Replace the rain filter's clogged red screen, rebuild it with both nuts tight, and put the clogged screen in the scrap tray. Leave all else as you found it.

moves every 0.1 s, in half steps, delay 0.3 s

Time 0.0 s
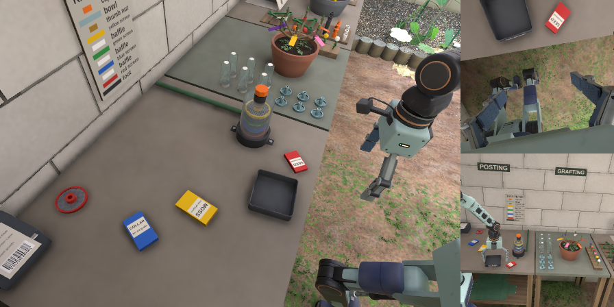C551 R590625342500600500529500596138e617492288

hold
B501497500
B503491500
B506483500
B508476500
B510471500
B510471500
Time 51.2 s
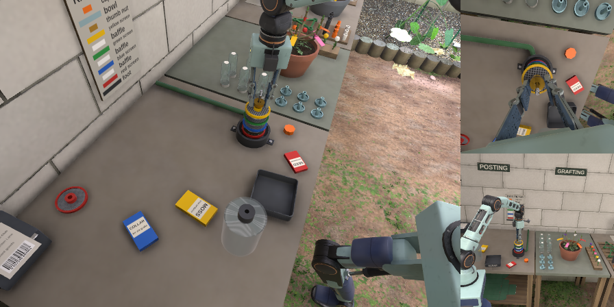C551 R530626404500600500599500511032e582521343

R500500500498390501500e527506524
R500500500498390499500
R498498499499390502500
R498498499499390502500
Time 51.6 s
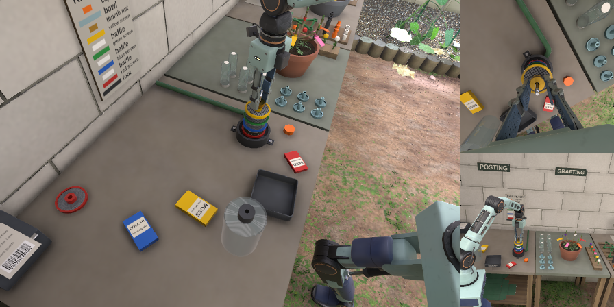C551 R530626405500600500559500580032e587521347

R498498499498390501500
R498498499498390499500
R498498499500388500500
R500498500499390502500e525512523
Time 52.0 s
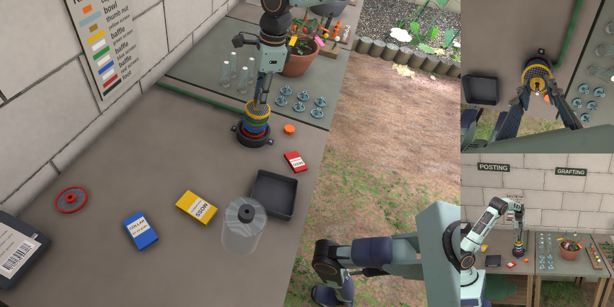C551 R530626405500600500480500598032e591523351

R498498499498390501500
R498496499498390501500
R498496499500398500500
R498496499500436500500
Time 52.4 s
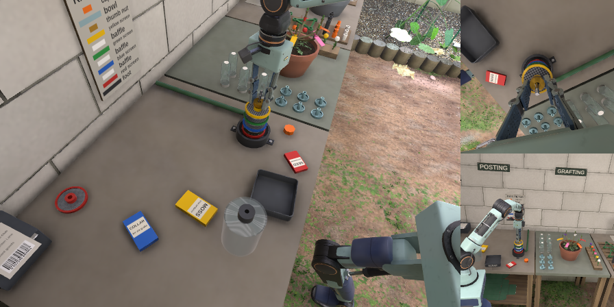C551 R530626405500600500414500551032e596525355

R498496499499478502500
hold
R498496499500500500500
hold
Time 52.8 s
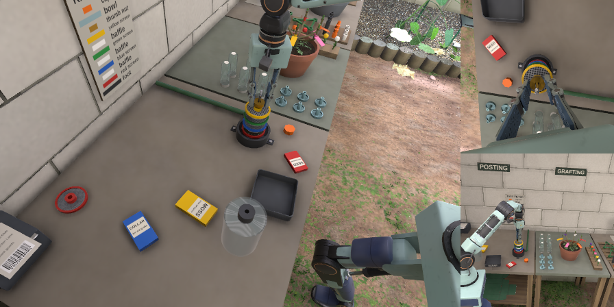C551 R530626405500600500400500494032e599527358

hold
R500500500
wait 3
R500498500500502500511
R498498499500512500500
R498498499500550500500
R500500500500588500500
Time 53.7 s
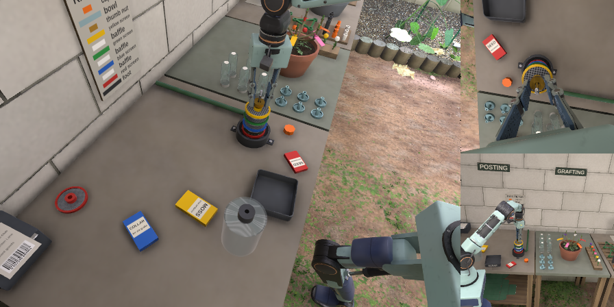C551 R530626405500600500400500494032e599527359

R502500501500606500500
R502502499500608500500
R500500500501610498500
R500500500501610498500
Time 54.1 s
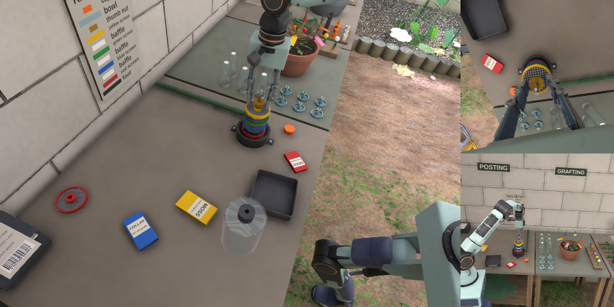C551 R530625405500600500408500538043e597526357

R500500500500608500500
R502500501500610500500e486492484
R500500500501610498500
R500502500501608498500
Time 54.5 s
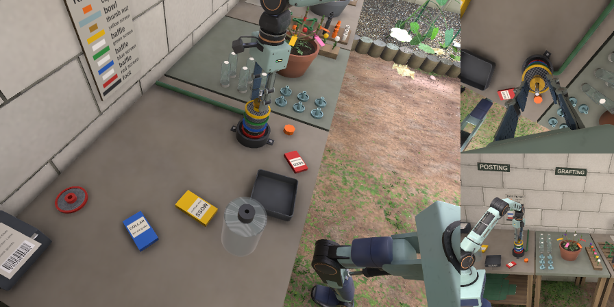C551 R530625404500600500466500594043e593524352

R500500500502608501500
R502500501502608501500
R500500500500610500500
R498500499500608500500
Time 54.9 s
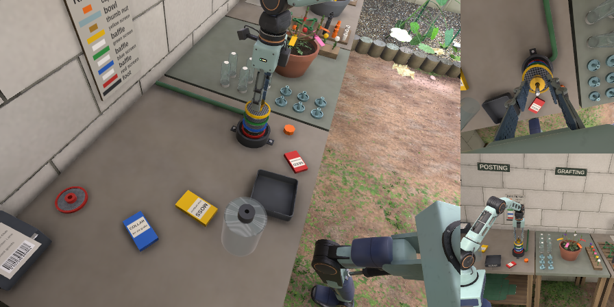C551 R530626405500600500546500589043e588522348

R500500500500610500500e483500487
R500500500500612500500
R500502500501610498500
R500500500501610498500
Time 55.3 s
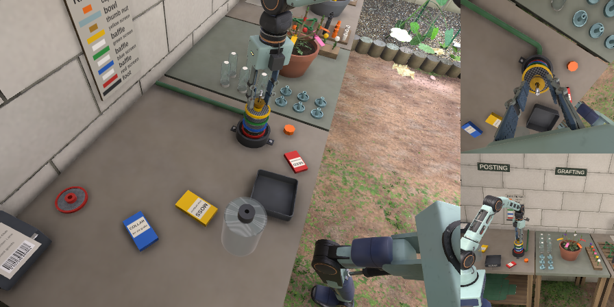C551 R530625405500600500596500527043e584521344

R500500500500608500500
R502500501500610500500
R500502500500610500500
R498500499502610501500
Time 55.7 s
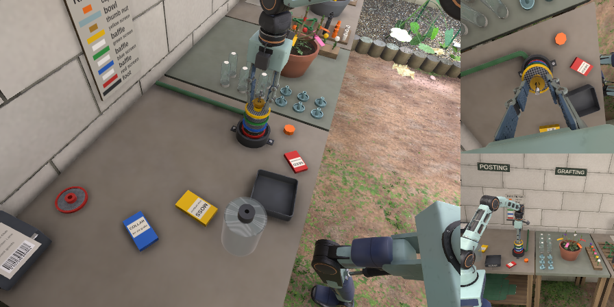C551 R530626405500600500585500447043e579521341

R500500500501610498500
R500500500501602498480
R500502500500566500500
R501500498500518500500
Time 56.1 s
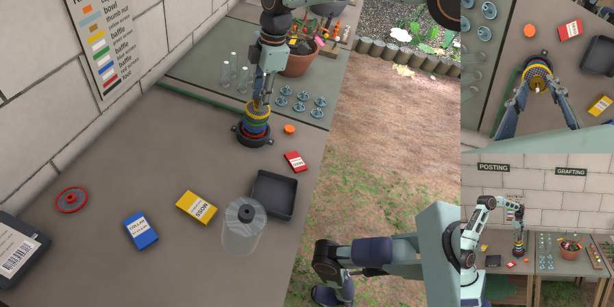C551 R530626404500600500518500402043e575522337

R500500500500460500500e514494510
R500500500500414500500
R502500501500394500500
R500500500500388500500
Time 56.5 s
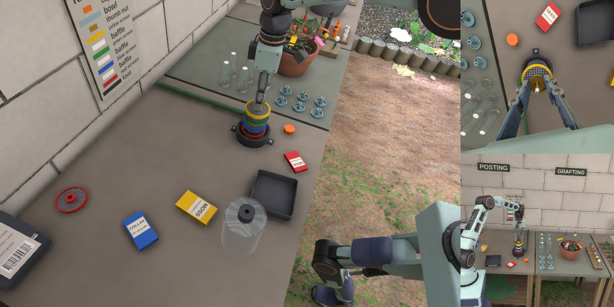C551 R530626404500600500484500401033e572523334

R500500500499388502500
R500500500498390501500
R500500500498390499500
R500500500500390500500
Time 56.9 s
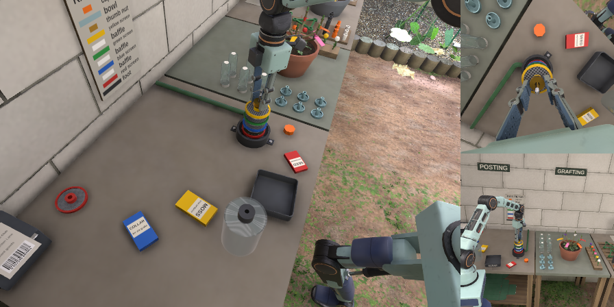C551 R530626404500600500559500419033e576522338

R500498500500390500500
R500498500498390499500
R499498502498390499500
R500498500498390501500
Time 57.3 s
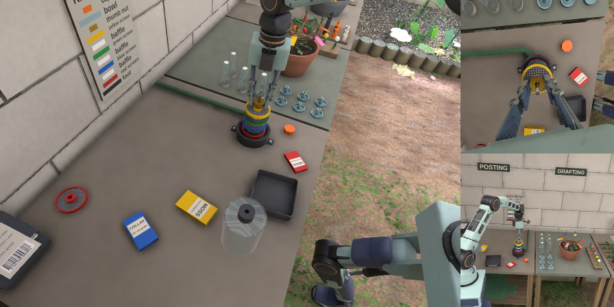C551 R530626404500600501599500489033e581521341

R500498500499388502500e527502522
R500498500499388502500
R498498499499390502500
R498496499498392501500
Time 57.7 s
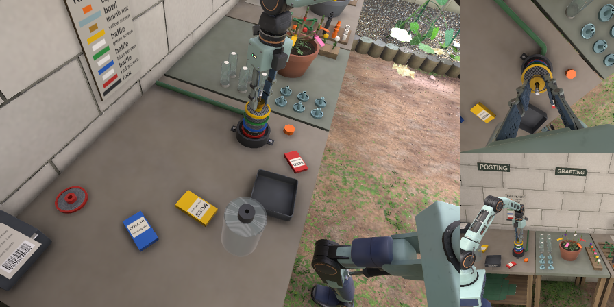C551 R530626404500600500575500566033e585521345

R498496499498388501500
R498496499498390501500
R498496499498390501500
R498496499498392501500
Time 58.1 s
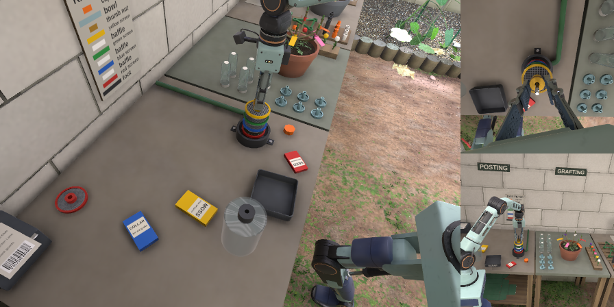C551 R530626405500600500501500600033e590522350

R498496499500390500500e525512523
R498496499500388500500
R498494499498390501500
R498494499498396501500
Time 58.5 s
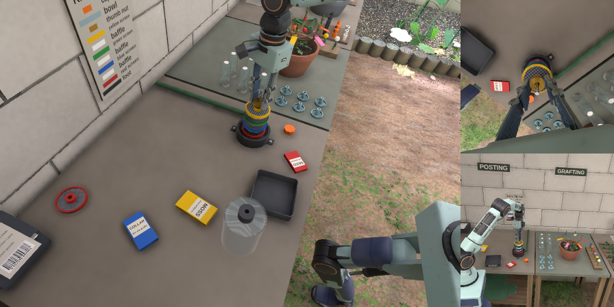C551 R530626405500600500427500568033e594524353

R498494499500436500500
R498494499500476500500
hold
hold
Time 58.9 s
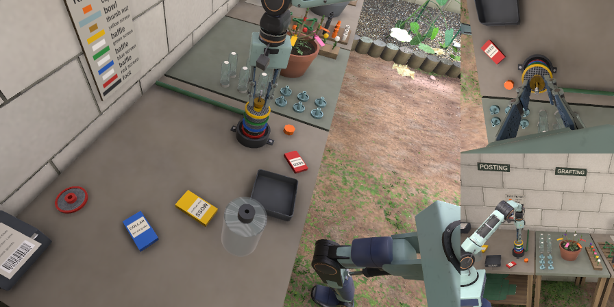C551 R530626405500600500400500498033e599527358

R500500500500500500500
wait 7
R500500500500500500511
R500498500500502500500
R499496498500512500500
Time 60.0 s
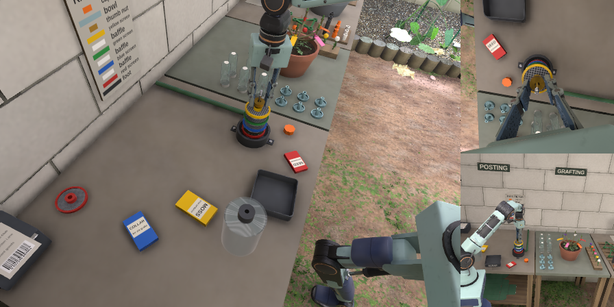C551 R530626405500600500400500493033e599527359

R499496498500550500500
R500500500500590500500
R502500501500606500500
R500500500501610498500
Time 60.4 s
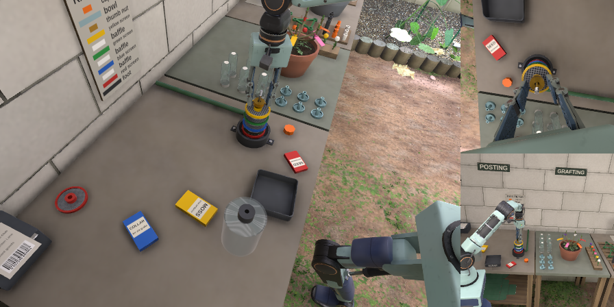C551 R530625405500600500400500497044e599527358

R500500500501610498500
R500502500500610500500
R502500501500608500500
R500500500500610500500
